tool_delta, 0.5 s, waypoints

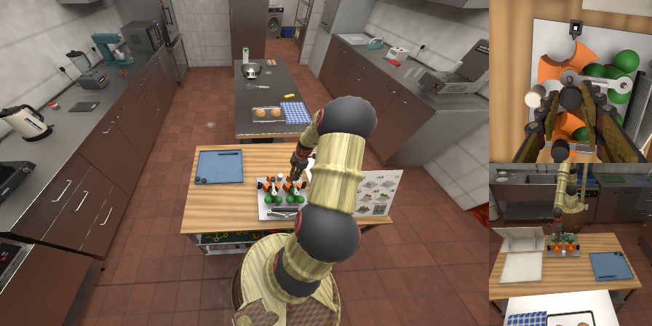R 292 809 550, 0 100 -1, 18 -1 -98, 30. Base. Camera 1792, 0 78 63, 100 0 0

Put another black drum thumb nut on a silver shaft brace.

R518499514500500500470 B500500500
